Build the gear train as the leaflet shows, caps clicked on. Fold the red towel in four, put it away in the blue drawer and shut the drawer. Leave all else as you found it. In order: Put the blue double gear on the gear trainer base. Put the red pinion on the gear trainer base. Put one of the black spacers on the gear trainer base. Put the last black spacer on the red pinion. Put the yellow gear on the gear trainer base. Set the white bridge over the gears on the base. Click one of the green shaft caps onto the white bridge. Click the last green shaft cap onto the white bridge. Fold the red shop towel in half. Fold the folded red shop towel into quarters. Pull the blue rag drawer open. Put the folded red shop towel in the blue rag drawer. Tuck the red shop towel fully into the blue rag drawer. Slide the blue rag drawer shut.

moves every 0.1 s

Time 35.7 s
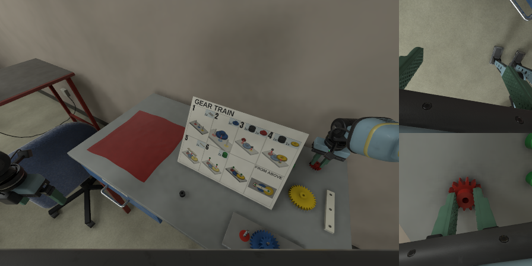C545 R628650355501600499412501547022e615562288 L376628305500600500600500501110e353549235 E500545

R500485500
R499469498500499500500
R495458490500498500500
R490457480500498500500e529466475
R484465470500498500500
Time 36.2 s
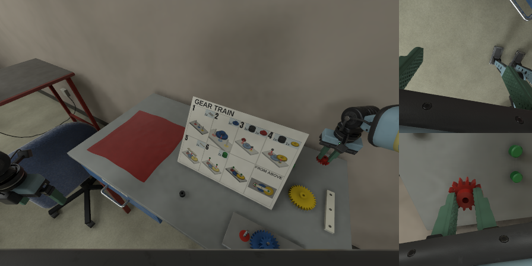C545 R625633350501600501411501545022e625550281 L376628305500600500600500501110e353549235 E500545

R478479460499498500500
R473490453499498500500
R470496449500498501500
R468500447500498501500
R465501446499498500500
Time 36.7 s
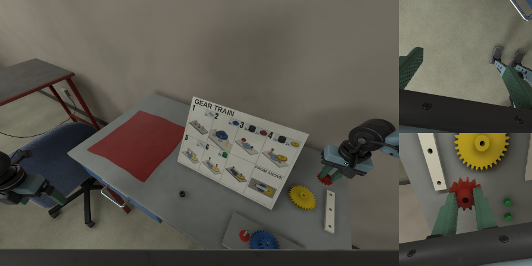C545 R609629323501600501409501542022e638544261 L376628305500600500600500501110e353549235 E500545

R461501449499497500500
R457501454
R452502458499498501500e501500498
R449502463499497501500
R446502470500497500500
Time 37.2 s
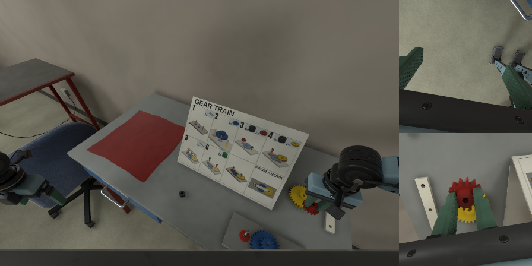C545 R584629300501600500407501537022e640545256 L376628304500600500600500501110e353549235 E500545

R442502475500498500500
R439502479500498500500e476505547
R438502482500498501500e468506552
R438502484499498501500e461509554
R440502486499498501500e454512551
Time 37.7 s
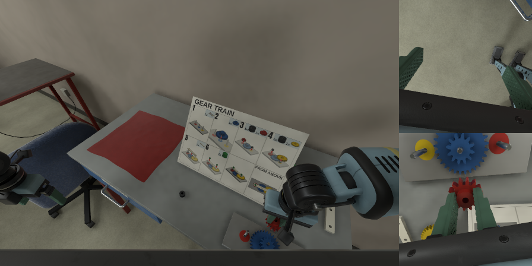C545 R555630291501600500406501534022e625549280 L376628304500600500600500501110e353549235 E500545

R445502487500498501500e454513544
R457500490
R472501493500499501500
R487500497
hold
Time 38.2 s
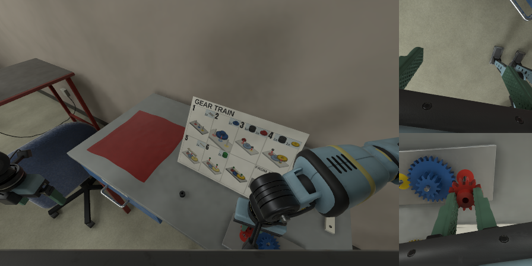C545 R535631286500600500405500532022e608554295 L376628304500600500600500501110e353549235 E500545

hold
hold
R500501500
R501503500
R501505501
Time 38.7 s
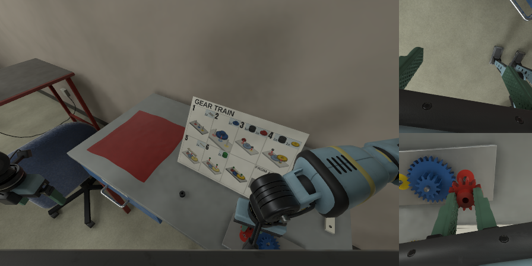C545 R536631286500600500405500532022e608554295 L376628304500600500600500501110e353549235 E500545

R501506501500499500500
R501506500
R500506500
R500506500
R500506500
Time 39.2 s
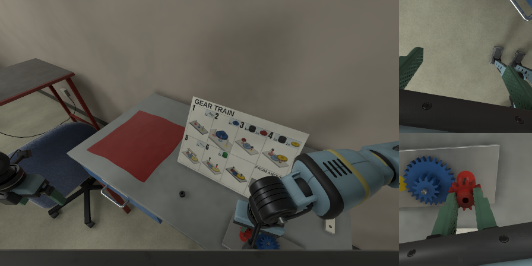C545 R536635286500600500405500531022e608556295 L376628304500600500600500501110e353549235 E500545

R500505500
R500505500
R500506500
R500506500
R500505500
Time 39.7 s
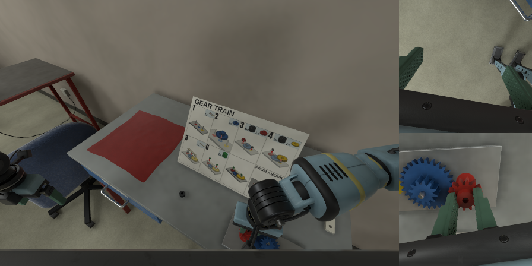C545 R536638286500600500405500531022e608558295 L376628304500600500600500501110e353549235 E500545

R500505500
R500506500
R500506500
R500506500
R500506500
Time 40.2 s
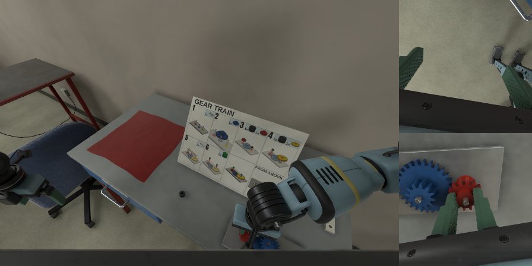C545 R536641286500600500405500531022e607560294 L376628304500600500600500501110e353549235 E500545

R500506500
R500505500
R500505500
R500505500
R500506500
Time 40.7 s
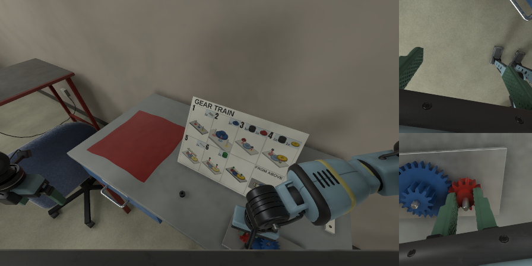C545 R536644286500600500405500531022e607561294 L376628304500600500600500501110e353549235 E500545

R500506500
R500506500
R500505500
R500505500
hold
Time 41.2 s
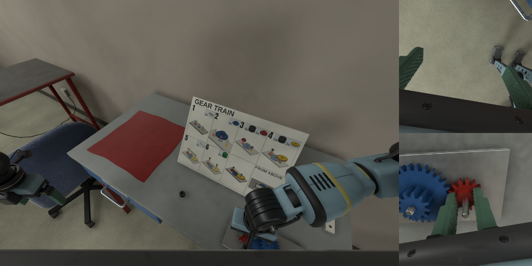C545 R536647286500600500405500531022e606563294 L376628304500600500600500501110e353549235 E500545

R500501500
hold
hold
R500501500500500500510
hold
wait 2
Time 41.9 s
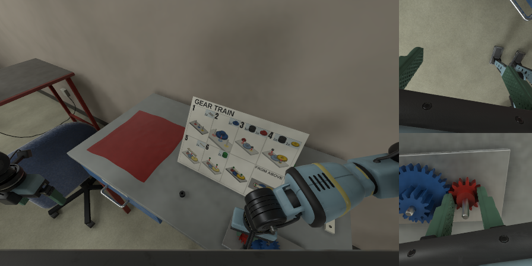C545 R536647286500600500405500531032e606564294 L376628304500600500600500501110e353549235 E500545

R500492500
R500479500e502485503
R500466500
R500456500
R500456500
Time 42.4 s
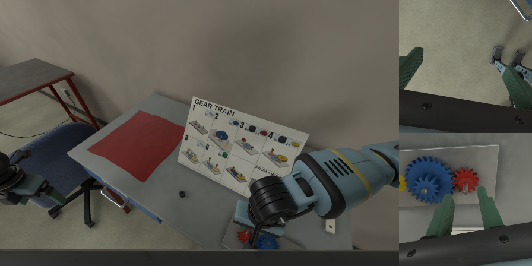C545 R536631286500600500405500531032e608555295 L376628304500600500600500501110e353549235 E500545

R500466500
R500480500
R500491500
hold
hold
hold
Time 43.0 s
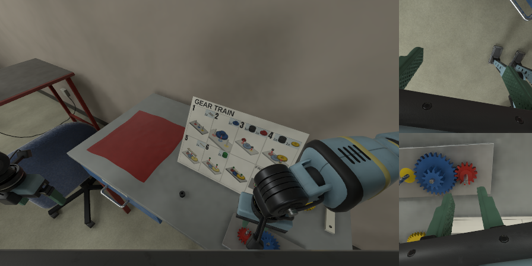C545 R536624286500600500405500531032e609549295 L376628304500600500600500501110e353549235 E500545

B499502495
B498508482
B496517465
B495524449
B494528440
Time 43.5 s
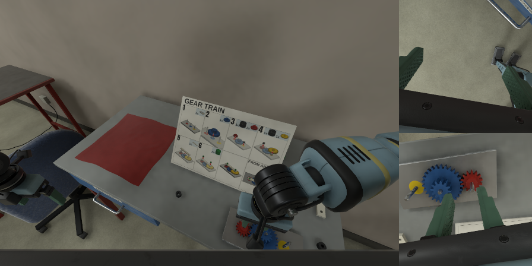C545 R536624286500600500405500531032e609549298 L376628304500600500600500501110e354549232 E500545

B494529438
B494526446
B496519458
B498511475
hold
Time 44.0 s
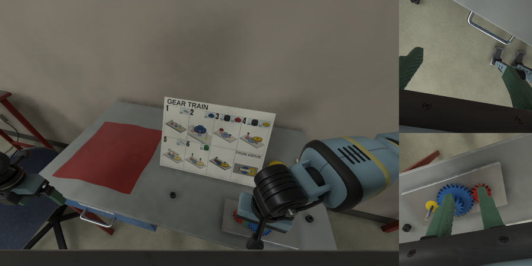C545 R536623286500600500405500531032e610549295 L376628304500600500600500501110e354549235 E500545

hold
hold
hold
hold
hold
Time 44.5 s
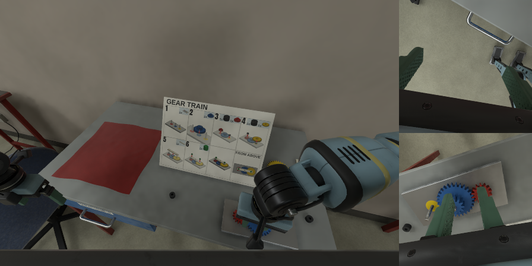C545 R536624286500600500405500531032e609549295 L376628304500600500600500501110e353549235 E500545

hold
hold
R510502502500506500500
R520504505500513500505
R530506507500518500500
R536507508500522500503
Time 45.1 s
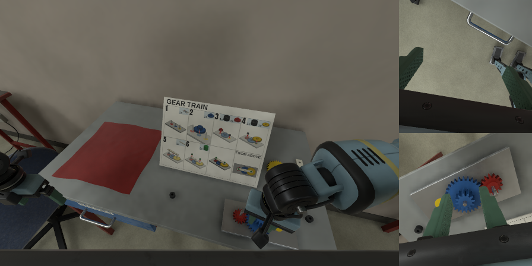C545 R543625288500600500411500546037e617550289 L376628304500600500600500501110e353549235 E500545

R539508509500524500500
R540508510500525500504
R540508510500525500500
R539507509500525500503e523496466
R539507509500524500500e519495468
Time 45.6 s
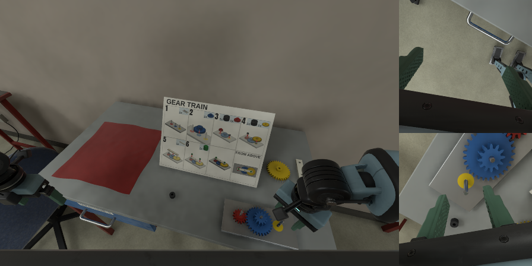C545 R564629293499600500441500581047e633550269 L376628304500600500600500501110e353549235 E500545

R540508510500524499503
R539508510500525499500
R539508509500525500504
R538507509501524500500
R537507508501522499500
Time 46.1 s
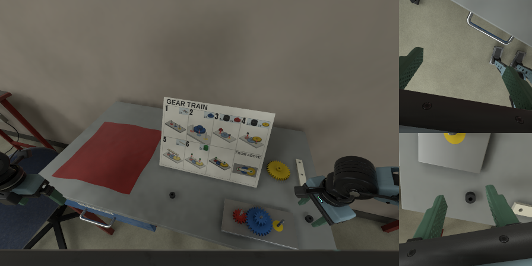C545 R586633298500600500484500599054e641549254 L376628304500600500600500501110e353549235 E500545

R531506507500519500500
R523504506500514500500
R512502504500508500500
hold
R500500500
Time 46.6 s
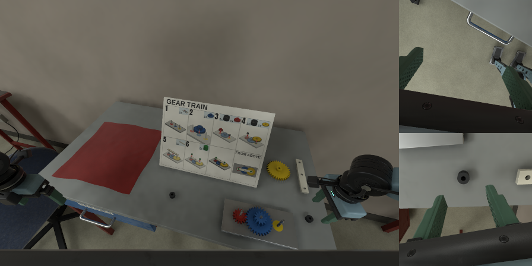C545 R596635301499600500506500600054e642549249 L376628304500600500600500501110e353549235 E500545

hold
R500502500500499499497
R498513499
R497525498500500500496
R497531498
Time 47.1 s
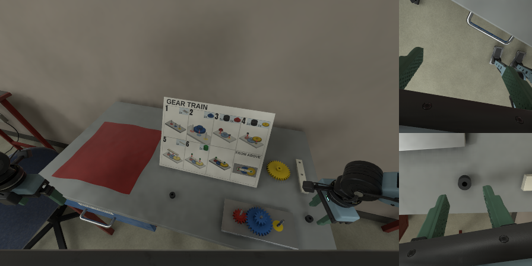C545 R595643300500600500505500600047e641550251 L376628304500600500600500501110e353549235 E500545

R497531499e494507515
R499526499
R500519500
R500511499
hold
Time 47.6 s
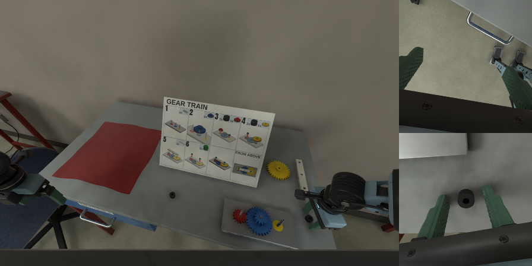C545 R595653300500600500505500600047e639554257 L376628305500600500600500501110e353549235 E500545

hold
R500500500501500500460
R500500500500500500460
R500500500500500500460
R500500501500500500466
hold
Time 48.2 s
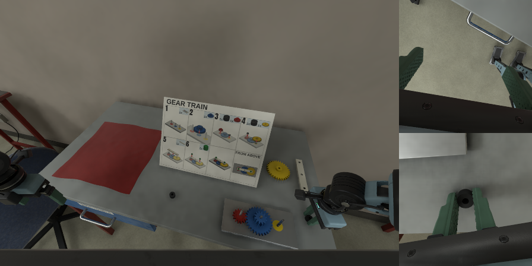C545 R595653300500600500505500600021e639554257 L376628305500600500600500501110e353549235 E500545

hold
hold
hold
R500487500500501500500
R500472500500503499500
R498458500500504499500
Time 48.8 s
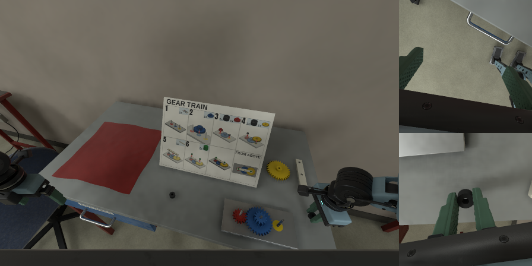C545 R594645300501600500508500600020e640552254 L376628305500600500600500501110e353549235 E500545

R492454498500505500500
R475465495500505500500
R457482491499505500500
R448495490499505500500e486504537
R448501491500505500500
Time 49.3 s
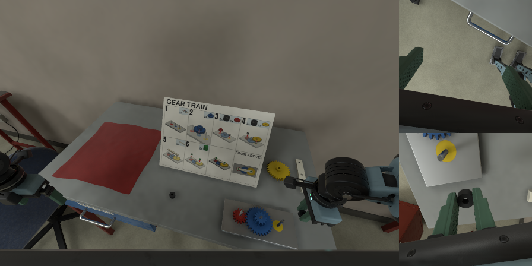C545 R576633296501600500517500599020e639550259 L376628304500600500600500501110e353549235 E500545

R458503492500504500500
R469502494500503501500
R483501497
hold
hold
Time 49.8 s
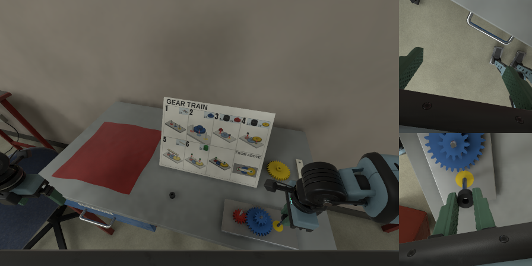C545 R565633294500600500521500598020e632553270 L376628304500600500600500501110e353549235 E500545

hold
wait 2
R500503499
R500505499
R499506499
R499505499
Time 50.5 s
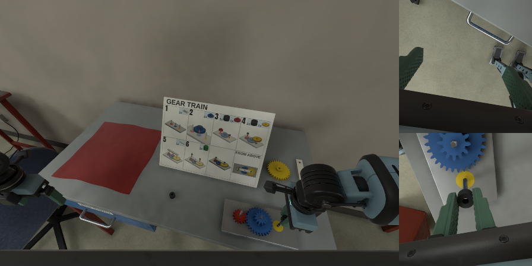C545 R565635294500600500521500598020e632554270 L376628304500600500600500501110e353549235 E500545

R500505500
R500506500
R500506500
R500506500
R500505500
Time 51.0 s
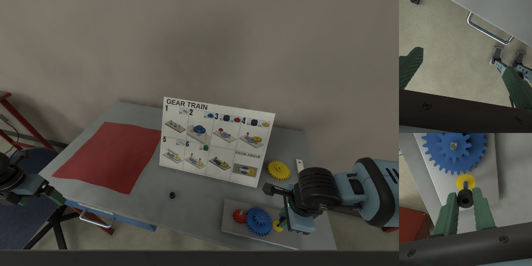C545 R565638294500600500521500598020e632555271 L376628304500600500600500501110e353549235 E500545

R500505500
R500506500
R500506500
R500505500
R500505500
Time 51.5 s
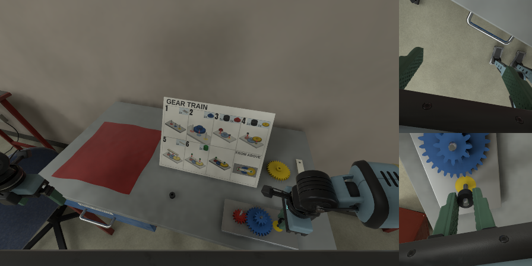C545 R565641294500600500521500598020e631556271 L376628304500600500600500501110e353549235 E500545

R500506500
R500506500
R500506500
R500505500
R500505500e498499502
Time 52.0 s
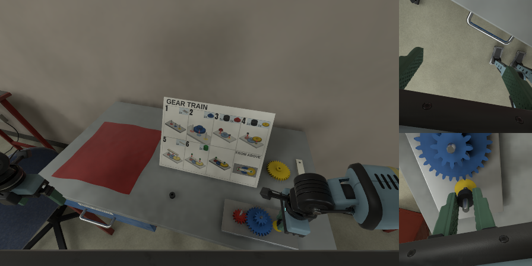C545 R565644294501600500521500598020e631558271 L376628304500600500600500501110e353549235 E500545

R500506500e498499503
R499506500
R500506499
R500505500
R500506500
